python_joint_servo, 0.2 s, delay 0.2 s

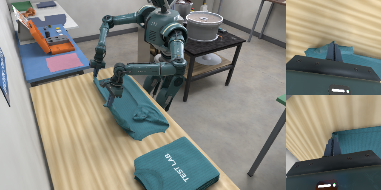R joints 82 23 -108 87 -113 62 -22, 532 -80 866, 29 3 -96, -95 -8 -29, 4. L joints 78 68 -79 86 77 -72 27, 544 444 999, 33 4 -94, 13 -99 0, 2. Torso joints 444. Base. Camera 718 1329 1751, -30 -73 -61, -93 37 2
right.servo_j([1.438, 0.402, -1.879, 1.512, -1.970, 1.074, -0.380])
right.gripper.move(0.004)
left.servo_j([1.370, 1.183, -1.378, 1.504, 1.344, -1.264, 0.471])
left.gripper.move(0.002)
torso.move(0.444)
base.move(0.000, 0.000, 0.000)

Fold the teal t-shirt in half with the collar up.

right.servo_j([1.433, 0.377, -1.862, 1.440, -1.898, 1.089, -0.456])
right.gripper.move(0.006)
left.servo_j([1.393, 1.025, -1.372, 1.250, 1.376, -1.334, 0.361])
left.gripper.move(0.000)
